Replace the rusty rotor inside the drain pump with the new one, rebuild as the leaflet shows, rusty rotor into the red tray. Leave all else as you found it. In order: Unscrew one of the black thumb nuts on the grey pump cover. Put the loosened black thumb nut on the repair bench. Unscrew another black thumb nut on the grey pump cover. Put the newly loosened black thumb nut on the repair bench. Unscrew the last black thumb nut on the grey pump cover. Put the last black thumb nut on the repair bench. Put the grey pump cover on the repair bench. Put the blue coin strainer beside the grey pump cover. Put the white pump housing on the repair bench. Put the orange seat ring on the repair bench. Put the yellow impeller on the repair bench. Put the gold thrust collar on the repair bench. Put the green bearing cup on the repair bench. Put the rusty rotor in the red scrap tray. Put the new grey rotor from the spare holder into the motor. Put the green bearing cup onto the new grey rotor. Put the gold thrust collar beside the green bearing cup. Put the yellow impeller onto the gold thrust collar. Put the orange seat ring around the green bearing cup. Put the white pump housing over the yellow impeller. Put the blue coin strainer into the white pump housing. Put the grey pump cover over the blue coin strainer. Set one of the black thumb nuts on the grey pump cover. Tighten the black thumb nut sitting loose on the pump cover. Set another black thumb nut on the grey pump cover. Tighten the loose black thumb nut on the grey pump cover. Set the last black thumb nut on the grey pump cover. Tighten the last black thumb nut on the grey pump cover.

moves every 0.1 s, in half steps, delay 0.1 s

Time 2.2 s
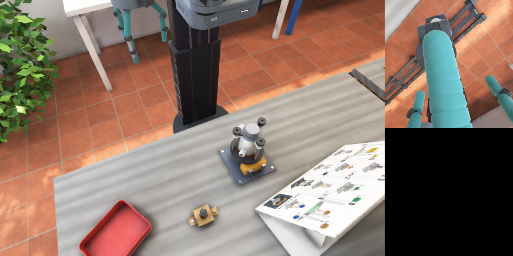C554 R458604401500600499408500460128e499506435

B500476500
B500465500
B500455500
B500447501
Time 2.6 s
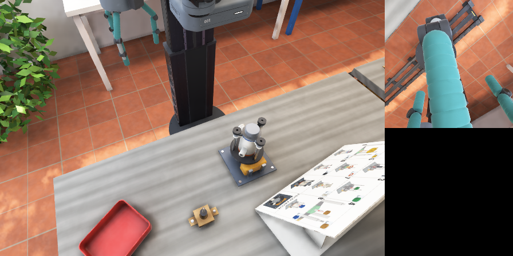C554 R447604396500600499408500460128e486506429

B500442501
B500438500
B500436500
B500436500
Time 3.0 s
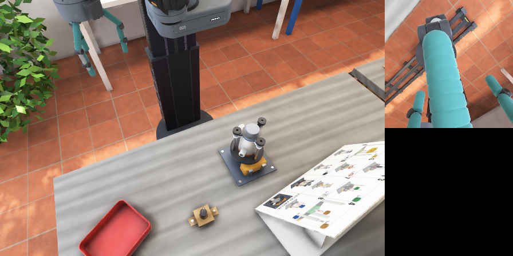C554 R423604386500600499408500460128e461506419

B500438501
B500443501
B500449500
B500457500
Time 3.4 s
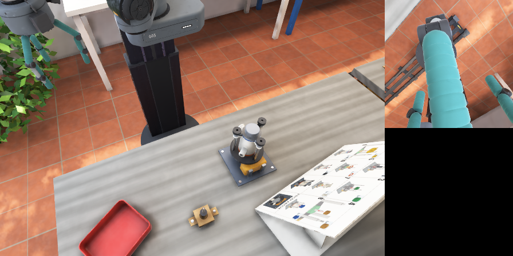C554 R398605375501600500408500460128e437506408

B500466500
B500477500
B500488500
hold
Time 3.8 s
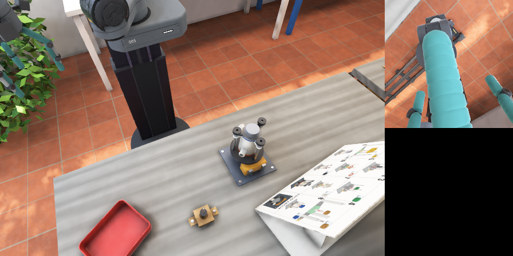C554 R385605370501600500408501460128e427506404

hold
hold
hold
hold
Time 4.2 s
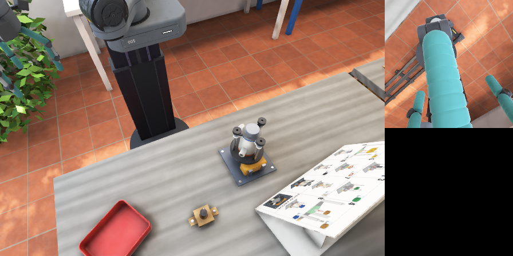C554 R386604370500600499408500460128e427506404

hold
hold
R540504496500500500460
R580510491500500500460
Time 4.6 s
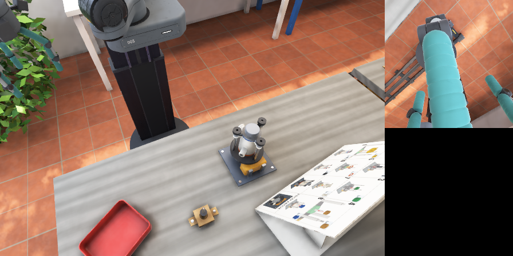C554 R387605370500600499408500460128e429506405

R602512489502500502460
R606512489500500502460
R604514489500502500460
R602514491500502498460
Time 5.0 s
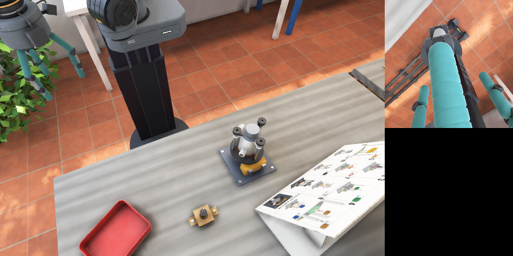C554 R409607368499600500408499461099e443506409

R602512489500500498460
R604512489500500498460
R604514489500500498460
R604514489500500498466
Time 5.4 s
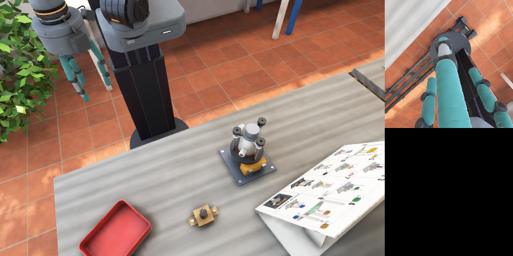C554 R432610366499600500408500461063e453506412

R602512489
R604512487
R604514487498500498500
R604514489
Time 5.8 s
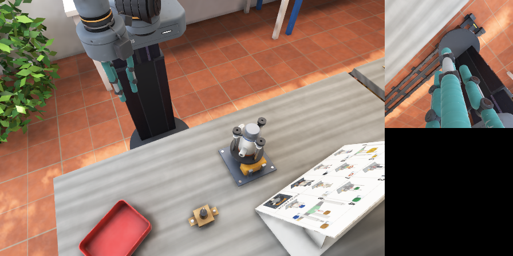C554 R455613363499600501408500461033e461506410

R604512489
R604512487
R602512487
R602512487498502498500
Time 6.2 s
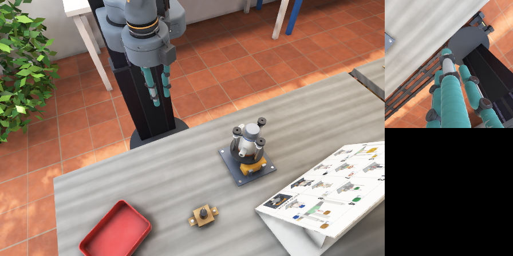C554 R478616361499600501408500462033e471507406

R604512487
R604512487
R604514487
R604514487
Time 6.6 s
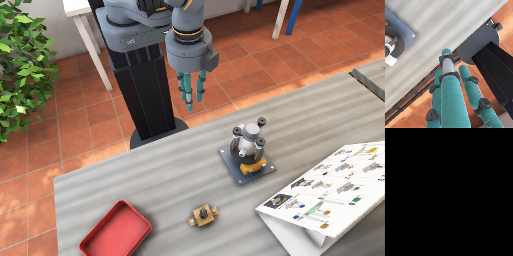C554 R501619359499600501407499462033e483511401

R602512485
R602512485
R604512487
R602512485498502498500
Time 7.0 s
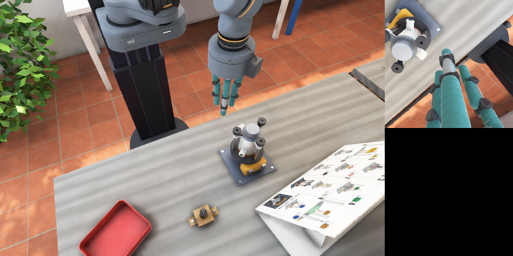C554 R527623357499600501407499462033e497518396

R598512485
R586512487
R550506492
R514500494
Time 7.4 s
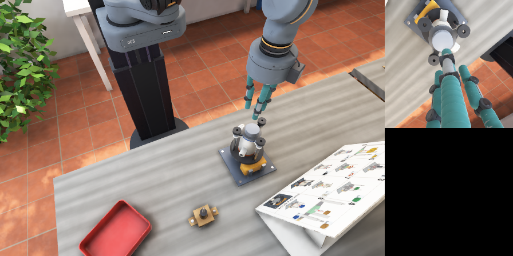C554 R544625355499600500407499463033e508526393

hold
hold
hold
hold
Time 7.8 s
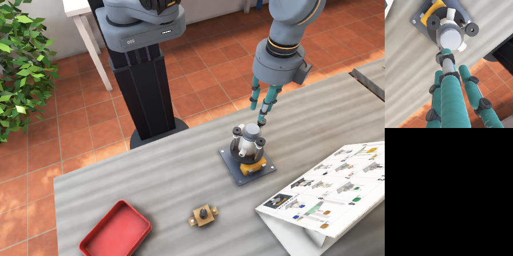C554 R545625355500600500407500463033e507526393

R500500498
R500500498
hold
hold
R504508500
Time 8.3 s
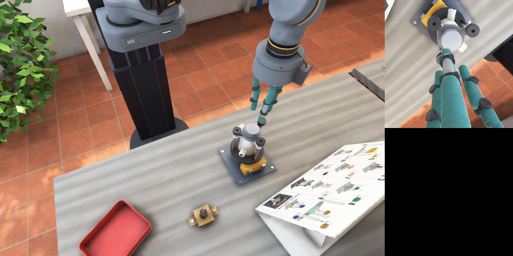C554 R545625354500600500407500463033e507526393

R512530506
R522554512
R522554512
R514530508
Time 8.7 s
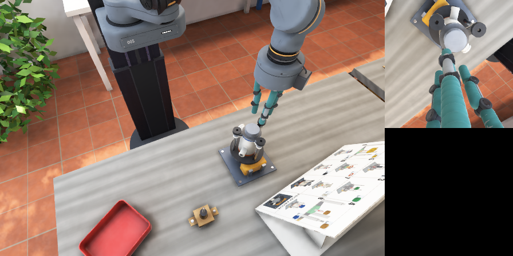C554 R548634356499600500407499463033e512531391

hold
hold
hold
R500514500
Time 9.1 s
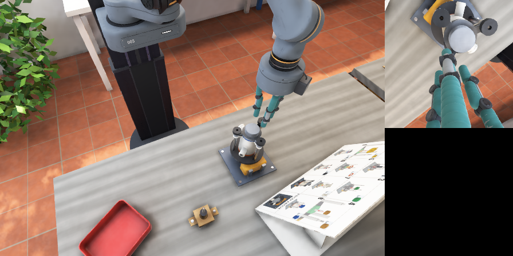C554 R549635357500600500407500463033e512531392

R500526500
R500522500
R500514500
hold
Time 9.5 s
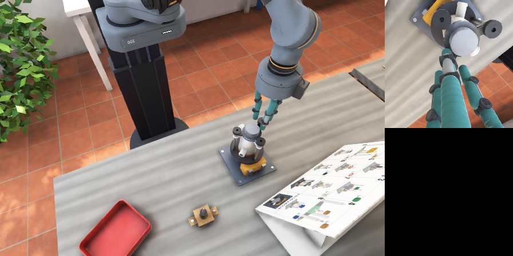C554 R549639357500600500407500463033e513533390

hold
hold
R500500500500500500481
hold
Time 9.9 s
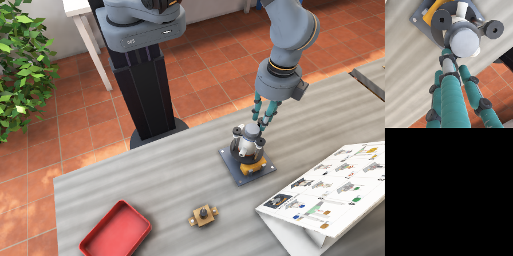C554 R549640357500600500407500463030e513533390

hold
hold
hold
hold
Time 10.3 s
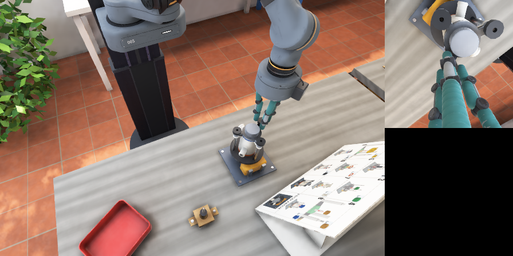C554 R549640357500600500407500463024e513533391

hold
hold
R500500498500476500500
R500500498500432500500
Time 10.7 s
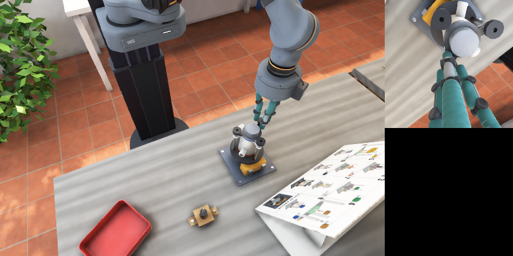C554 R549640357500600500410500457024e513533390

R500500498500402500500
R500500498502394500500
R500500498502416500500
R500500498500460500500
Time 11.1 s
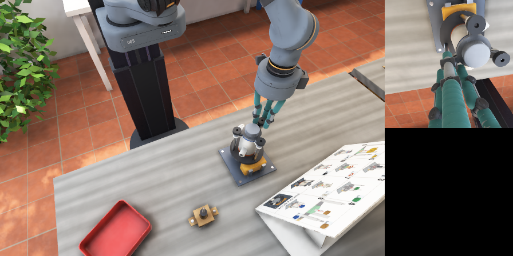C554 R549640357500600500459500409024e512532389

R500500498500490500500
hold
hold
R500500498500500500510
R500500498500500500508
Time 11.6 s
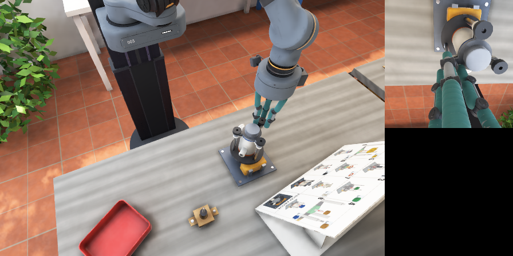C554 R549640357500600500463500407024e512532389

hold
hold
R500496500500508500500
R500486500500524500500
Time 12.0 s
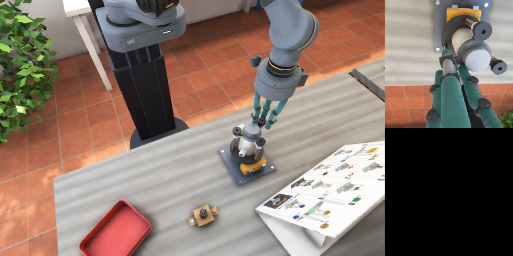C554 R549640357500600500463500407032e512532389

R500480500500534500500
R500480502500538500500
R502486492500538500481
R506494478500538500500
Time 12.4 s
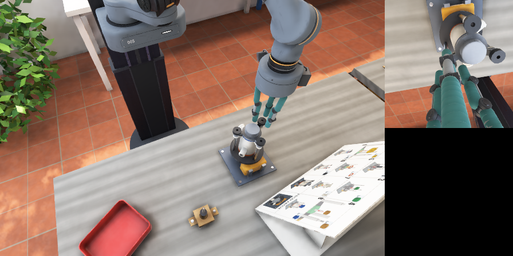C554 R549636357500600500440500420032e511531390

R510500468500530500500
R508504470
R506504480500502500500
R502502492
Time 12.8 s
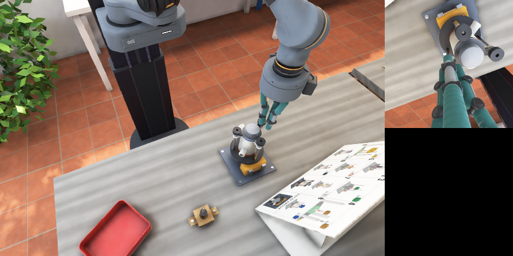C554 R550636351500600500427500431013e512535386

hold
hold
R500500500500500500487
hold
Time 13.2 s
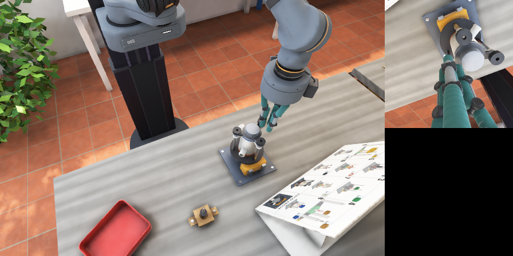C554 R551636350500600500428500431013e512535386

hold
hold
hold
hold
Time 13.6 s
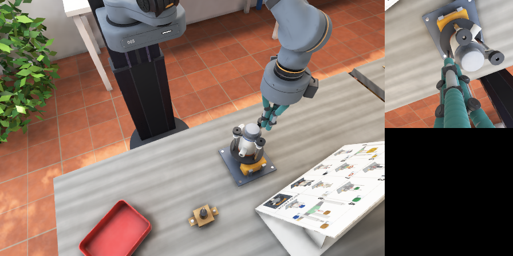C554 R551636350500600500428500431002e512535386

R502508500
R502520500
R500524504
R498516508e506502510
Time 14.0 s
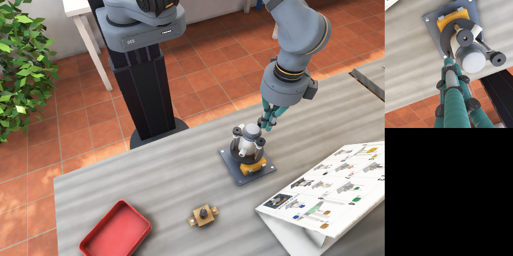C554 R551639350500600500427500431002e513537385

R506506512
R522502516
R528500522
R522502536
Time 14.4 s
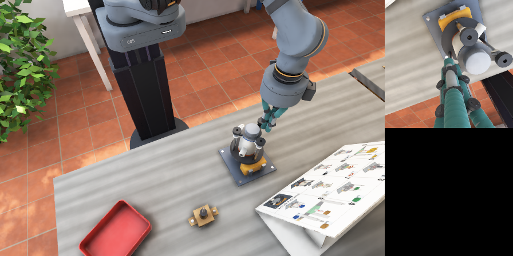C554 R554640352500600499428500431002e516538388

R504502544
R484500544
R468500532
R466498526
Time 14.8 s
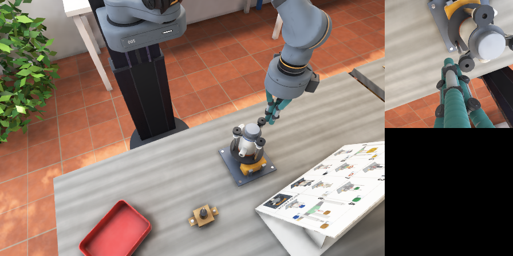C554 R554640360500600500428500431002e515533393

R466500518
R458500504
R458500484
R470500466
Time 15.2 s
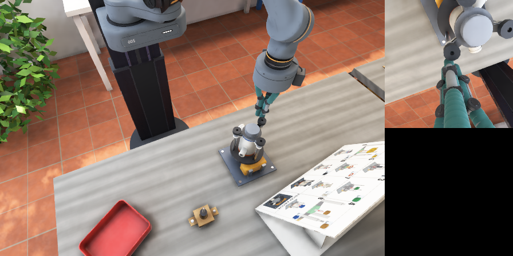C554 R546640363500600501428500431002e512529394

R482500474
R494498504
R514498532
R548498538
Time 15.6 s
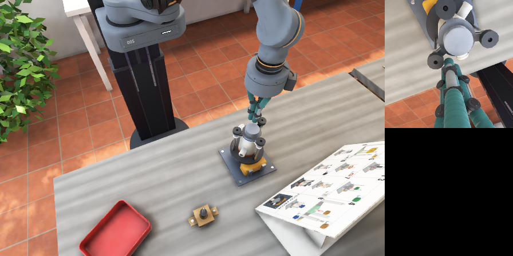C554 R543640362500600500427500431002e511528394

R568500507
R572502461
R545502430
R501502422
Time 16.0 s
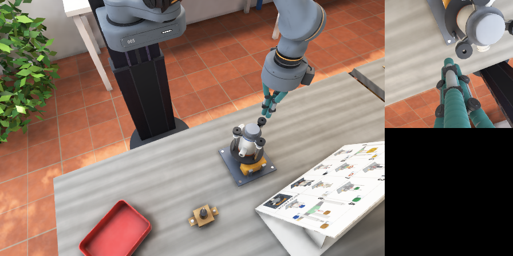C554 R558640358498600500428499431002e518538391

R470498442
R458498478
R476500506
R510500514
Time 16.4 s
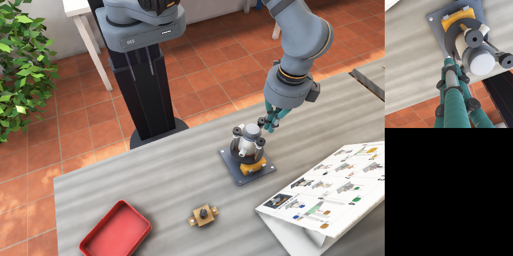C554 R551640351500600500427501431002e514537386

R526500522
R522500536
R504500544
R484500542
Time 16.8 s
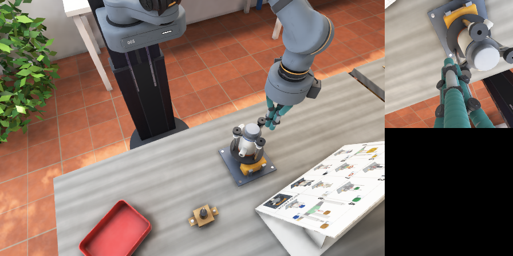C554 R556640357501600499428500431002e516536390

R468500534
R464500526
R466500518
R458500504
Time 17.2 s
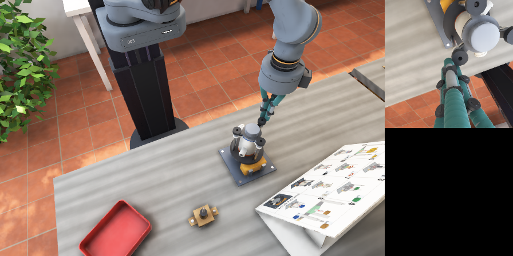C554 R551640363501600500428501431002e514530394

R460500484
R470500466
R484500474
R494500506
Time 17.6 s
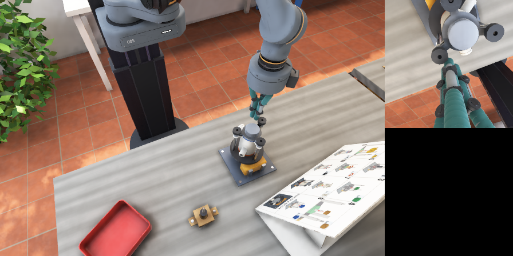C554 R543640360500600501427500431002e510529391

R514498534
R548496538
R570500507
R572504461
